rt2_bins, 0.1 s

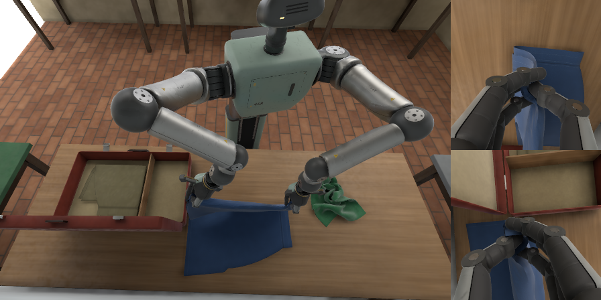R 368 -362 276, -12 -46 -88, -97 25 1, 0, tips 0 -12 141, 23 -15 138, 0 4 148, -23 -11 141. L 452 34 163, 0 0 -100, 97 -25 0, 1, tips 0 13 142, 23 15 138, 0 -6 148, -23 7 143. Base. Camera 682 -316 1100, -50 12 -86, 23 97 1

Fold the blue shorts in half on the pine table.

0 128 128 128 128 128 128 255 128 128 128 128 128 128 128 128 128 128 128 128 128 128 128 128 128 128 255 128 128 128 128 128 128 128 128 128 128 128 128 128 128 128
